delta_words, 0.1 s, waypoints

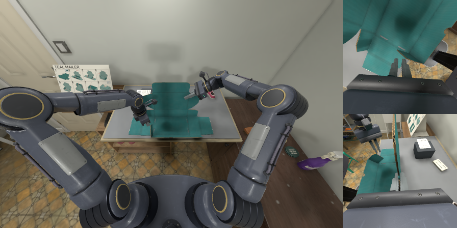R 92 481 535, -81 58 1, 0 -3 100, 2. L -147 577 402, 11 99 8, 43 3 -90, 10. Base. Head 0 50. Camera 1587, 0 77 64, 100 0 0

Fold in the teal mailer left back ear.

R down 2 tipnear 1 close 2 L left 16 up 5 near 3 tipnear 3 ccw 13 tipright 3 close 3 B500500500
